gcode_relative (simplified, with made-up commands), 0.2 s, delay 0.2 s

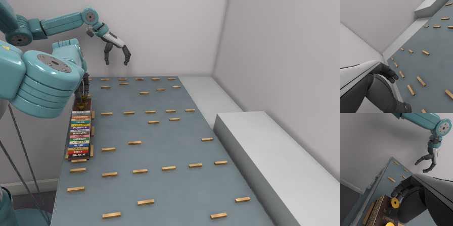R 332 169 82, 1 0 -100, 22 97 0, 26, tips 14 26 124, 24 67 125, 6 67 125. L 473 459 104, 0 0 -100, -100 0 0, 66, tips 15 -7 124, 21 -87 126, 4 -87 125. Base. Camera 413 -629 512, 26 81 -52, 97 -24 10

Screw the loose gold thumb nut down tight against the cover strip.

T1 G91 G1 X0.8 Y0.7 Z-0.2 A0.0 B0.1 C16.1 S27.8
T1 M100 (middle) 0.0 1.0 0.0
T2 G91 G1 X0.0 Y0.0 Z0.0 A0.0 B0.0 C0.0 S65.4
